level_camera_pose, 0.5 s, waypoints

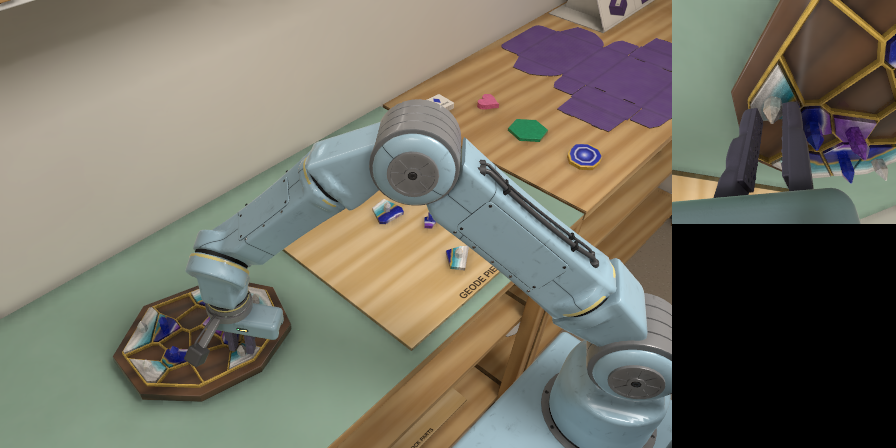R -164 833 613, 0 100 0, -98 0 21, 18. Base. Camera 884, 0 68 73, 100 0 0
R459708403500600500402500521018 B500500500

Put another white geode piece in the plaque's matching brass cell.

R463697409500600500402500521024
